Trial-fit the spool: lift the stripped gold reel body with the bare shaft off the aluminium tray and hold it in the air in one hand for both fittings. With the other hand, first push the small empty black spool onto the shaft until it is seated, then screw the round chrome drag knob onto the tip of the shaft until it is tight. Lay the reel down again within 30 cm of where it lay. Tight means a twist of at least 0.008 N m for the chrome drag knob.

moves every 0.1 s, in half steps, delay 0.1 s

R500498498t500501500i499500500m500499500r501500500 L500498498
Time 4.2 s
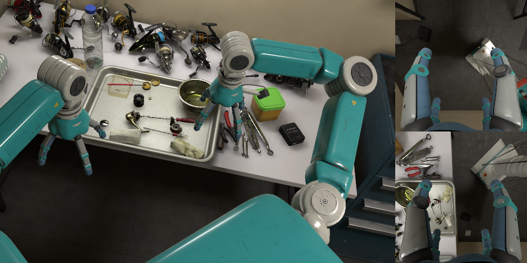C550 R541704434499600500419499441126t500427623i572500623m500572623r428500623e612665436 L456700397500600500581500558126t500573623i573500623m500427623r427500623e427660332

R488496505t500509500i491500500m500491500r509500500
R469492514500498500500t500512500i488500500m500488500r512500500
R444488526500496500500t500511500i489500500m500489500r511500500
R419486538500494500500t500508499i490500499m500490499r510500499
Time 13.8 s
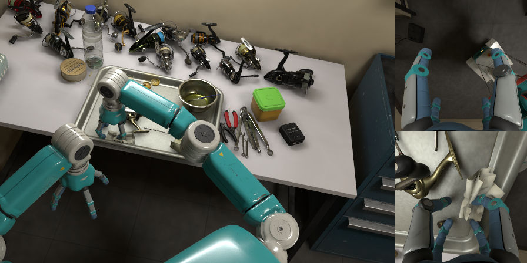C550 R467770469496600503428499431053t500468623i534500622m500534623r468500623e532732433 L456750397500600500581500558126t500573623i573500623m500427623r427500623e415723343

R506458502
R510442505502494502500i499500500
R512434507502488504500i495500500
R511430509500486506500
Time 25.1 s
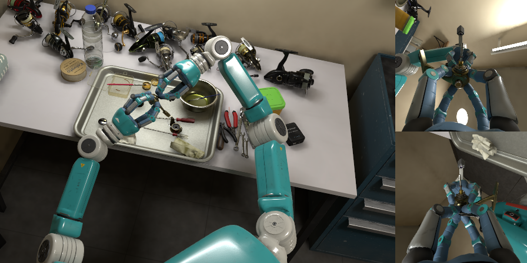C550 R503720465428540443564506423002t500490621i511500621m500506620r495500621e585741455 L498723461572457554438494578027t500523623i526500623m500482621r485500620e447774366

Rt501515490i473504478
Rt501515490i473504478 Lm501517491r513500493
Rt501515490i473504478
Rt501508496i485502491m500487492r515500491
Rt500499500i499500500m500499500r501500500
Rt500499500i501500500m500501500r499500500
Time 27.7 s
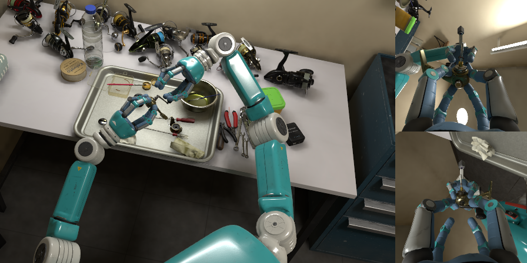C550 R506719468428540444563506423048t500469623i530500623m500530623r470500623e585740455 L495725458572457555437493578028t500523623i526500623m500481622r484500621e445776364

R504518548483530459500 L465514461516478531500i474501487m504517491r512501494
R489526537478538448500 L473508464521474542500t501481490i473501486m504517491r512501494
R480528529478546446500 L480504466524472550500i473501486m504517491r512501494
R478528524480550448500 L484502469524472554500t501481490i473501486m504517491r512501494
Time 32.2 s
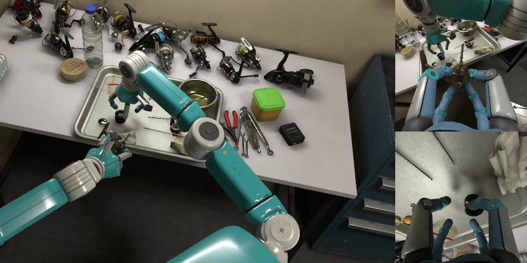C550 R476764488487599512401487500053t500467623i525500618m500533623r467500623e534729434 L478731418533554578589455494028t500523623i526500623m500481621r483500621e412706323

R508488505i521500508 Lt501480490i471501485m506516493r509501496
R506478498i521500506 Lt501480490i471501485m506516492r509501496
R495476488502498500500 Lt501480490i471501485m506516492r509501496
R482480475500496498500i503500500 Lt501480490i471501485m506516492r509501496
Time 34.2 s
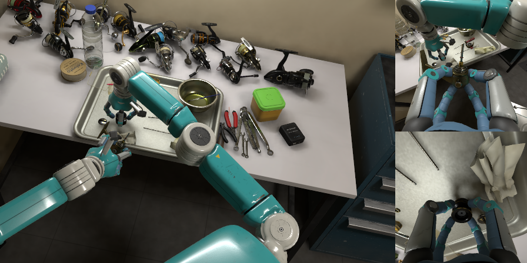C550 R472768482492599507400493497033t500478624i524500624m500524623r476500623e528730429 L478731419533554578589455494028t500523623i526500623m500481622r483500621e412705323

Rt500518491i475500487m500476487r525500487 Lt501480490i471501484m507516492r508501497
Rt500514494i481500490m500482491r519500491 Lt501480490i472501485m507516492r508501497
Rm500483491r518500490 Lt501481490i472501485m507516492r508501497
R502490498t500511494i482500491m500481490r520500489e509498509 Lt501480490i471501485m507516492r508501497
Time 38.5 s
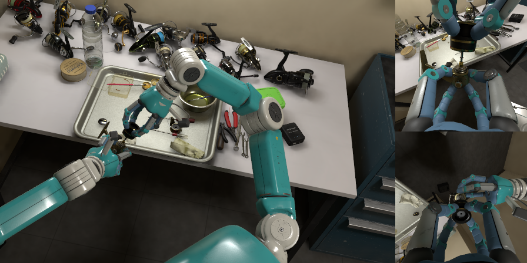C550 R488714427445578470420440490021t500485621i518500621m500519622r481500622e573717448 L478731419533554578589455494028t500523623i525500623m500481622r483500621e412705323

R498498496504496502500 Lt501480490i472501485m508516491r508501496
R498500496508488505500 Lt501480490i472501485m508516491r508501496
R500502498510480507500 Lt501480490i472501485m508516492r508501497
R500502498513476509500 Lt501480490i472501485m508516492r508501497
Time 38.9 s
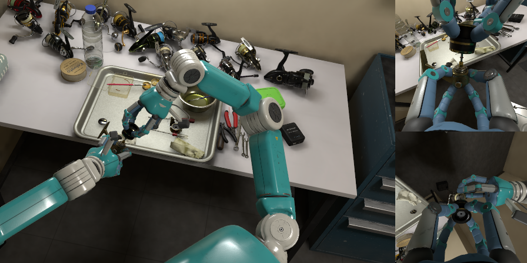C550 R487714426444577470423438483021t500485621i518500621m500519622r481500622e573717449 L478731419533554578589455494028t500523623i525500623m500481622r483500621e412705323

R498500498515476509500 Lt501480490i472501485m508516492r508501497
R498498496513476509500 Lt501480490i471501485m508516492r508501497
R500498498510482507500 Lt501480490i472501485m508516492r508501496
Lt501480490i472501485m508516492r508501496
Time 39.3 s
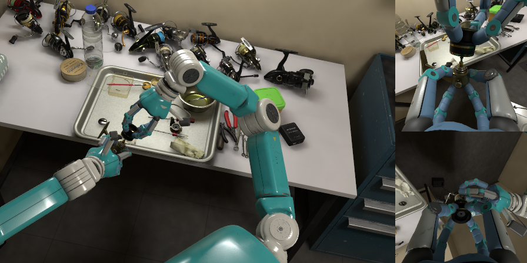C550 R487715426445577467432436464021t500485621i518500621m500519622r481500622e572720449 L478731419533554578589455494028t500523623i525500623m500481622r483500621e412705323

Lt501480490i472501485m508516492r508501496
Lt501480490i472501485m508516492r508501497
Lt501480490i472501485m508516492r508501497
Lt501480490i472501485m508516492r508501497
Lt501480490i471501485m508516492r508501497
R500500496 Lt501480490i471501485m508516492r508501497
R496504496 Lt501480490i472501485m508516492r508501496
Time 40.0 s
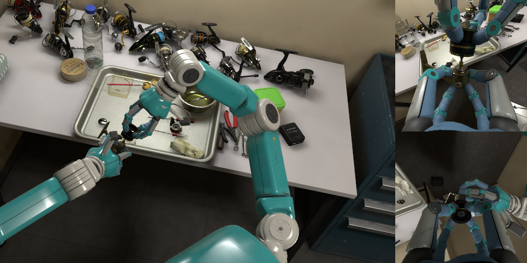C550 R487715426445577467433436462021t500485621i518500621m500519622r481500622e572720449 L478731419533554578589455494028t500523623i525500623m500481622r483500621e412705323

R494508494 Lt501480490i472501485m508516492r508501496
R494510494 Lt501480490i472501485m508516492r508501496
R494510494t500522486i467501475m500465473r535501474 Lt501480490i472501485m508516492r508501497
R494508494 Lt501480490i472501485m508516492r508501497
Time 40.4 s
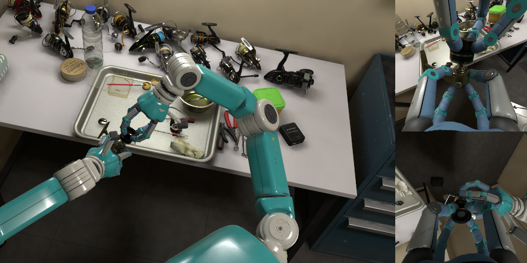C550 R485718425445577467433436462021t500485621i518500621m500519622r481500622e571721450 L478731419533554578589455494028t500523623i525500623m500481622r483500621e412705323

R496504496 Lt501480490i471501485m508516492r508501497
R498502496 Lt501480490i472501485m508516492r508501497
Lt501480490i472501485m508516492r508501496
Lt501478489i470501483m507519490r512501495
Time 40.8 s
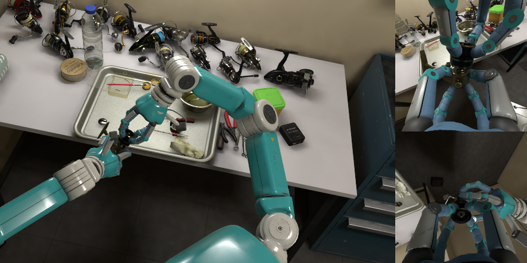C550 R485719425445577468433436462021t500485621i518500621m500519622r481500622e571722450 L478731419533554578589455494028t500523623i525500623m500481622r483500621e412705323

Lt501476486i467501480m507522487r515501492
Lt501475485i465501478m507525485r518501490
Lt501475485i466501480m507525485r517501491
Lt501475485i466501480m507525485r517501491
Lt501475486i466501480m507525485r516501492
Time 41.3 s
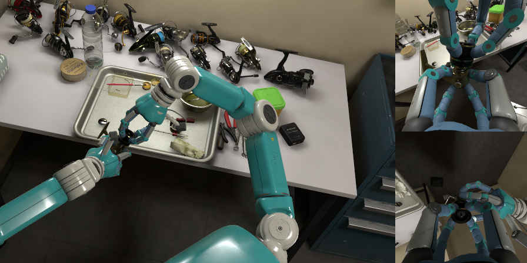C550 R485719425445577468433436462021t500485621i518500621m500519622r481500622e571722450 L478731419533554578589455494028t500522622i525500622m500481622r484500621e412705323

Ri467501475m500465472r535501474 Lt501475486i466501480m507525485r516501492
Ri467501475r535501474 Lt501475486i466501480m507525485r516501492
Ri467501475r535501474 Lt501475486i466501480m507525485r516501492
Ri467501475r535501474 Lt501475486i466501480m507525485r516501492
Ri467501475r535501474 Lt501475486i466501480m507525485r516501492
Ri467501475r535501474 Lt501475486i466501480m507525485r516501492
Ri467501475r535501474 Lt501475486i466501480m507525485r516501492
Ri467501475r535501474 Lt501475486i466501480m507525485r516501492
Ri467501475r535501474 Lt501475486i466501480m507525485r516501492
Ri467501475r535501474 Lt501475486i466501480m508525485r516501492
Ri467502475r535502474 Lt501475486i466501480m508525485r516501492
Ri467502475r535502474 Lt501475486i466501480m508525485r516501492
Ri467502475r535502474 Lt501475486i466501480m508525485r516501492
Ri467502475r535502474 Lt501475486i466501480m508525485r515501492
Ri467502475r535502474 Lt501475486i466501480m508525485r515501492
Ri467502475r535502474 Lt501475486i466501480m508525485r515501492
Rt500521486i467502475r535502474 Lt501475486m508525485r515501492
Ri467502475r535502474 Lt501475485m508525484r515501492
Ri467502475r535502474 Lt501475485m508525484r515501492
Ri467502475r535502474 Lt501475485m508525484r515501492
Ri467502475r535502474 Lt501475486m508525485
Ri467502475r535502474 Lt501475486m508525485
Ri467502475r535502474 Lt501475486m508525485
Ri467502475r535502474 Lt501475486m508525485r515501493
Ri467502475m500465471r535502474 Lt501475486m508525485r515501493
Rt500514493i478501487m500476485r523501487 Lt501475486m508525485r515501493
Rt500502499i496500498m500495498r505500498 Lt501475486m508525485
R500496498t500499500i501500500m500501500r499500500 Lt501475486m508525485
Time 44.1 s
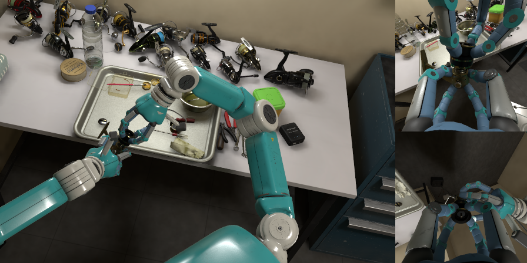C550 R485719425445577468433436462021t500484621i518500621m500519622r481500622e571722450 L478732419533554577589455494027t500522622i525500622m500481621r484500621e412705323

Rt500498500i503500500m500503500r497500500 Lt501475486m508525485
R502496498t500496500i504500500m500503499r496500500 Lt501475486m508525485
R502496498t500493501i508500501m500506500r494500500 Lt501475486m508525485
R504490500t500487502i511500501m500510500r491500501 Lt501476487i468501481m509523487r513501494
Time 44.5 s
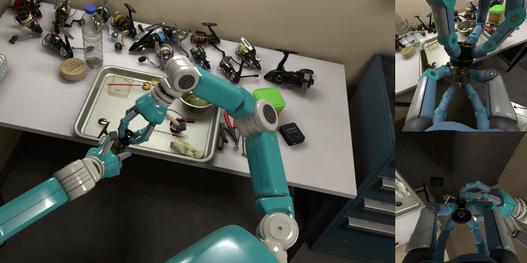C550 R485719425445577467433436462027t500482621i520500621m500522623r479500622e571722450 L478731419533554578589455494027t500522622i525500623m500481621r484500621e412705323

R514476507t500486502i509500501m500508500 Lt501482491i474501487m508516492r506501498
R518466521t500492501m500505500 Lt501482491i474501487m508516492
R511466543502502498500t500498500 Lt501481491i474501487m508516492r507501497
R495482564504504494500t500501500 Lt501481490i471501484m508517491
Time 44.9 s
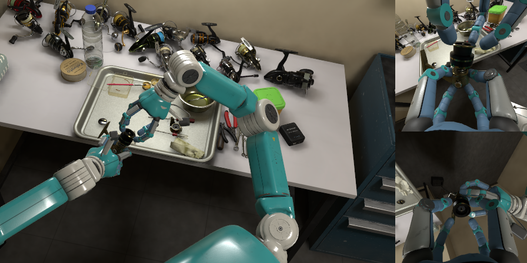C550 R487715427445577468433436462049t500468623i529500622m500530623r471500623e572720449 L478731419533554578589455494028t500523622i525500623m500481622r483500621e412705323

R470512580507510486500e465480485 Lt501481490i471501484m508517491r507501496
R451536591512518479500e441480480 Lt501481490i471501484m508517491
R445544592518524473500 Lt501481491i472501485m508516492r507501497
R445552588520528469500 Lt501481490i472501485m508516491r507501497
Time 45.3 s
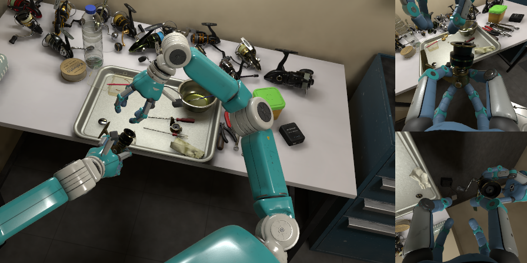C550 R481717445450583476424445465048t500469623i530500623m500531623r470500623e564716446 L478731419533554578589455494028t500523623i525500623m500481622r483500621e412705323

R448564582522530470500 Lt501481490m508517491r507501497
R452576573524530472500 Lt501481490i471501484m508517491r507501497
R459590561524530474500 Lt501481490i471501484m508516491r507501497
R466594548522526480500 Lt501481490m508516491r507501497
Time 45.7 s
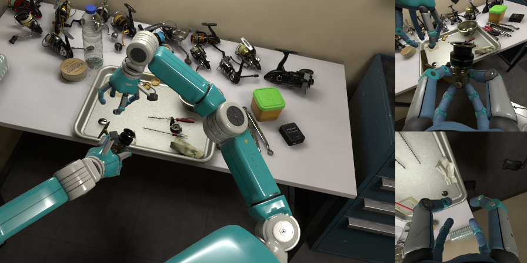C550 R469732463468595498408468476048t500469623i530500623m500531623r470500623e544715437 L478731419533554578589455494028t500523623i525500623m500481622r483500621e412705323

R473590538517520485500 Lt501481490m508516491r507501497
R482574531513514491500 Lt501481490i472501485m508516492r507501497
R487552519506506494500 Lt501481490i472501485m508516492r507501497
R493530512 Lt501481490i472501485m508516492r507501497
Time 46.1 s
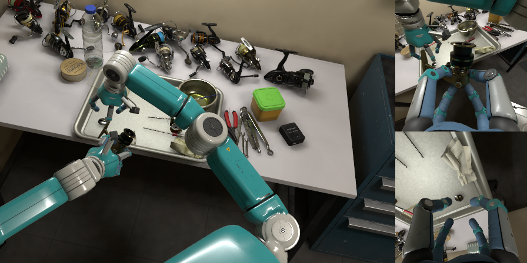C550 R463752473481597515402482488048t500469623i530500623m500531623r470500623e534723432 L478731419533554578589455494028t500523623i525500623m500481621r483500621e412704323

R498510504 Lt501481490m508516491r507501497
Lt501481490m508516491r507501497
Lt501481490m508516491r507501497
Lt501481490m508516492r507501497
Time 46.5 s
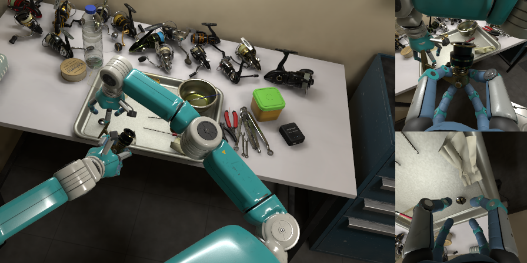C550 R462756474482597515402483488048t500469623i530500623m500531623r470500623e532725431 L478731419533554578589455494028t500523623i525500623m500481621r483500621e412704323

R500502500i499500500m500499500r502500500 Lt501481490m508516492r507501497
R496516504t500509497i487500496m500486496r514500495 Lt501481490m508516492r507501497
R491532507t500502500i499500500m500498500r501500500 Lt501481490i472501485m508516492r507501497
R487544509t500511497i486500495m500485495r515500495 Lt501481490i472501485m508516492r508501497
R487544509t500498502i504500502m500504502r495500502 Lt501481490i472501485m508516492r508501497
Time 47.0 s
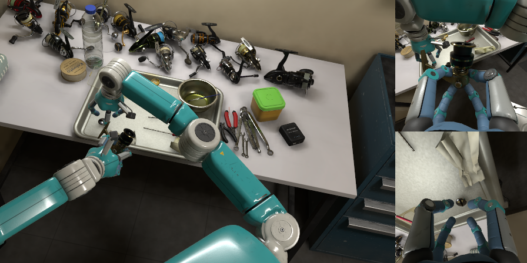C550 R461760476482597515402483488036t500474621i524500621m500524621r477500621e530727431 L478731419533554578589455494028t500523623i525500623m500481621r483500621e412704323

R492536505 Lt501481490i472501485m508516492r507501497
R494526504 Lt501481490i472501485m508516492r507501497
R496518504 Lt501481490i472501485m508516492r507501497
R498510502e500508498 Lt501481490i472501485m508516492r508501497
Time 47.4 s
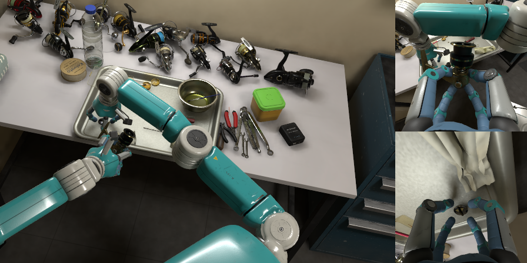C550 R459769477482597515402483488040t500473623i526500622m500526623r474500623e526732427 L478731419533554578589455494028t500523623i525500623m500481621r483500621e412705323

R498508500e508506507 Lt501481490i472501485m508516492r508501497
Ri501500501e504504502 Lt501481490i472501485m508516492r508501497
R498508500 Lt501481490i472501485m508516492r508501497
Ri502500501 Lt501481490i472501485m508516492r508501497
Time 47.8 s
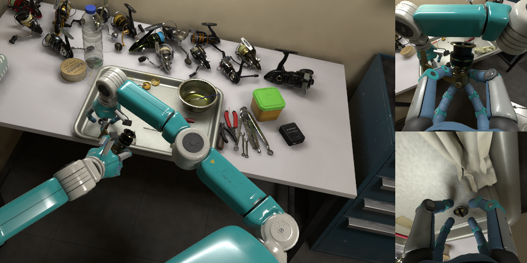C550 R458770478482597516402484488041t500473623i527500622m500527623r472500623e525732427 L478731419533554578589455494028t500523623i525500623m500481621r483500621e412705323

Rt500498501 Lt501481490i472501485m508516492r508501497
R498506500t500499500i501500501m500499500 Lt501481490i472501485m508516492r508501497
R498502500t500503499i495500499m500494498r506500498 Lt501481490i472501485m508516492r508501497
R498498500t500507498i490500497m500489496r511500496 Lt501481490i472501485m508516492r508501497
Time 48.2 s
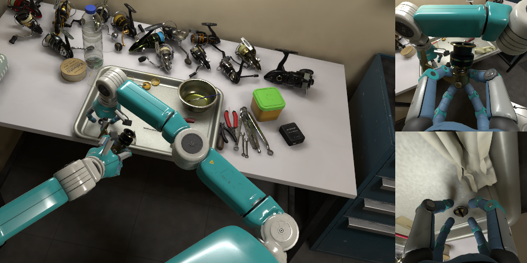C550 R458770478482597516402483488040t500473623i526500622m500527623r473500623e525732427 L478731419533554578589455494028t500523623i525500623m500481621r483500621e412705323

Rt500509497i488500496m500487495r513500495e508498507 Lt501481490i472501485m508516492r508501497
R502496498t500507498i490500497r510500497e513496515 Lt501481490i472501485m508516492r508501497
R506496496500500498500t500505499i493500498m500493498r507500499 Lt501481490i472501485m508516492r508501497
R512498497498500496500t500501501i499500501m500499501r501500501 Lt501481490i472501485m508516492r508501497
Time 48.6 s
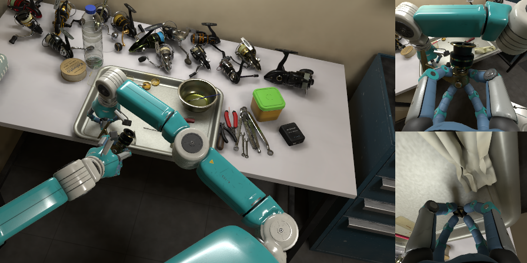C550 R459770478482597516402484488019t500482620i515500619m500515618r485500619e525732427 L478731419533554578589455494028t500523623i525500623m500481621r483500621e412705323

R516498495494500496500t500493503i510500504m500510505r490500504 Lt501481490i472501485m508516492r508501496
R522498498494500494500t500493503m500514506r488500505 Lt501481490i472501485m508516492r508501496
R524500500495500492500m500514505r488500504 Lt501481490i472501485m507516492r508501496
R518504499m500511504r494500502 Lt501481490i472501485m507516492r508501497
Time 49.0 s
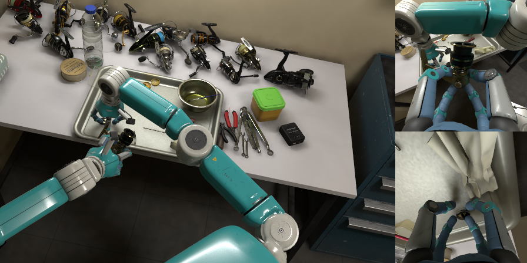C550 R462769477486598513401487488031t500477623i522500622m500522622r478500623e528731429 L478731419533554578589455494028t500523623i525500623m500481621r483500621e412705323

R510504501496500498500r499500500 Lt501481490i472501485m507516492r508501497
R504506500498500498500r501500500 Lt501481490i472501485m507516492r508501497
Rr502500500 Lt501481490i472501485m507516492r508501497
Rm500502502 Lt501481490i472501485m507516492r508501497
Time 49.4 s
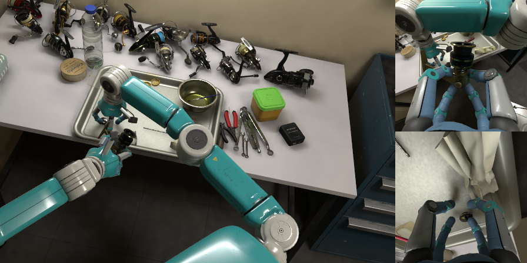C550 R464769477487599511401488489038t500476623i524500623m500527624r475500623e528731430 L478731419533554578589455494028t500523623i525500623m500481621r483500621e412705323

R500498500500500500500m500501502 Lt501481490i472501485m507516492r508501497
Rm500501501 L500498500t501481490m507516492
Rm500500501 Lt501481490i472501485m507516492r508501496
Rm500499500 Lt501481490i472501485m507516492r508501496
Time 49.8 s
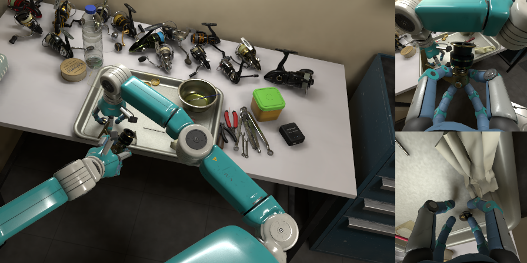C550 R463769477486598511401488489038t500476623i524500623m500527625r476500623e528731429 L478731419533554578589455494028t500523623i525500623m500481621r483500621e412706323

Lt501481490i472501485m507516492r508501496
Rm500498499 Lt501481490i472501485m507516492r508501497
R502494498m500497499 Lt501481490i472501485m507516492r508501497
R504484496m500497499 Lt501481490i472501485m507516492r508501497
R504478498508500495500m500497499 Lt501481491i472501485m507516493r508501497
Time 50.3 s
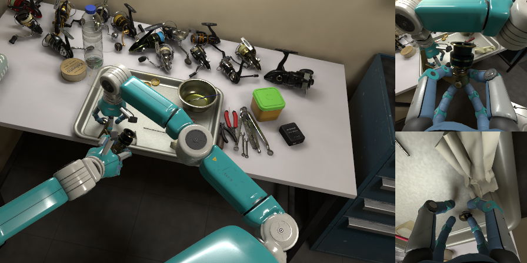C550 R464769477487599511401488489037t500476623i524500623m500526624r476500623e528731429 L478731419533554578589455494028t500523623i525500623m500481621r483500621e412705323

R506482504519500487500 Lt501481491i472501485m507516493r508501497
R502488504519500487500 Lt501481490i472501485m507516492r508501497
Lt501481491i472501485m507516492
R502496500502500498500 Lt501481490m507516491r508501496
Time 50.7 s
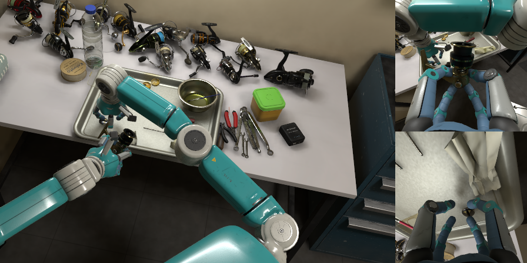C550 R464766478493598521401496488034t500476623i524500623m500524623r476500623e526729427 L478731419533554578589455494028t500523623i525500623m500481622r483500621e412705323

Lt501481490m507516491r508501496
Lt501481490m507516491r508501496
Rt500502500i498500501m500503500 Lt501481490m507516492
Rt500503501m500504500r502500500 Lt501481490m507516492r508501497
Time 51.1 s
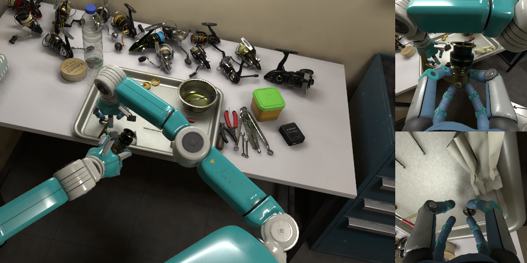C550 R464766479494597522401497488034t500476623i524500623m500524623r476500623e526729426 L478731419533554578589455494028t500523623i525500623m500481621r483500621e412705323

Rt500503501m500506501 Lt501481490m507516492r508501497
Rt500503501i498500501m500506502r502500501 Lt501481490i472501485m507516492r508501497
Rt500503500i498500500m500506501r502500500 Lt501481490m507516492
Rt500504501i498500501m500506501r502500501 Lt501481490m507516492
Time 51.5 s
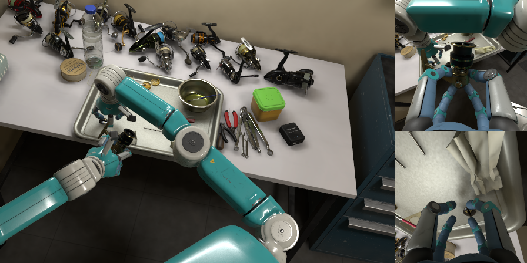C550 R464766479494597522401497488036t500479624i522500624m500529624r478500624e526729426 L478731419533554578589455494028t500523623i525500623m500481621r483500621e412705323

Ri497500500r502500500 Lt501481490m507516492
Rt500504500m500505500r502500500 Lt501481490m507516492r508501496
Rt500506499m500505500r503500500 Lt501481490m507516492r508501496
Rt500506498i497500500 Lt501481490m507516492
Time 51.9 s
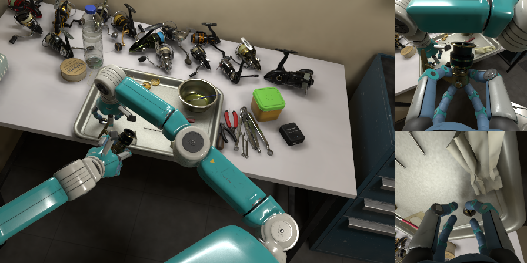C550 R464766479494597522401497488038t500483625i519500624m500534625r480500624e526729426 L478731419533554578589455494028t500523623i525500623m500481621r483500621e412705323

Rt500505499m500505500r503500500 Lt501481490i472501485m507516492r508501497
Rm500505500 Lt501481490i472501485m507516492r508501497
Ri497500500r503500500 Lt501481490i472501485m507516492r508501497
Rm500504500 Lt501481490m507516492
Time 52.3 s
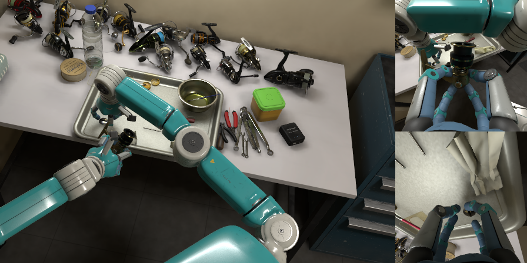C550 R464766479494597522401497488037t500490623i517500624m500540625r483500624e526729426 L478731419533554578589455494028t500523623i525500623m500481621r483500621e412705323

R500498498i497500500m500504500r503500500 Lt501481490m507516492
R500502498i497500500m500504500r503500500 Lt501481490m507516492
R498504500i496500499m500504499r503500499e487508489 Lt501481490m507516492
R500504500i496500499m500503499r504500499 Lt501481490m507516492
